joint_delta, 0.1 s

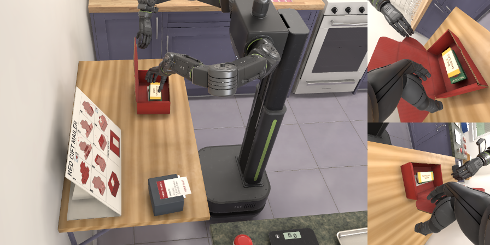R joints 76 55 -70 99 100 -71 -81, 538 -192 192, 47 -3 -88, -36 91 -22, 57, tips 12 4 104, 17 74 105, 4 74 105, -10 75 102, -23 76 91. L joints 115 46 -124 121 75 -34 5, 484 102 168, 27 14 -95, -32 95 5, 57, tips 12 -4 104, 18 -74 106, 3 -74 105, -11 -75 102, -23 -76 91. Torso joints 819. Base. Camera 564 1305 1200, -12 -68 -72, -99 12 5

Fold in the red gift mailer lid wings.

R500500500500500500500499t500500500i500500500m500500500r500500500l500500500 L490537529453696479158501t500500500i500500500m500500500r500500500 B500500500
